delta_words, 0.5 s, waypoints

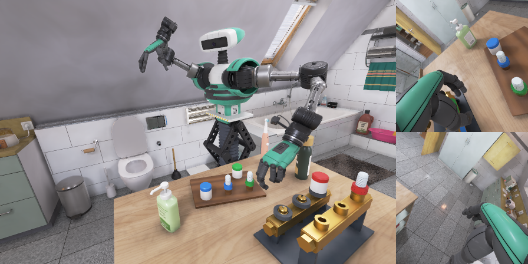R -212 -3 950, 0 100 0, -89 0 -46, 96, tips 15 -12 123, 21 106 124, 4 106 125, -13 107 122, -28 104 102. L 210 361 495, 0 100 -1, 92 1 39, 40, tips 15 -20 124, 24 -74 125, 6 -75 125, -10 -40 66, -21 -39 60. Base. Camera 1393, -2 34 94, 100 7 0

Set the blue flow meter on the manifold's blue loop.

R left 1 near 1 L left 123 down 13 away 94 tipaway 1 ccw 29 open 2t500501500i500500500m500500500r500500500l500500500 B500500500
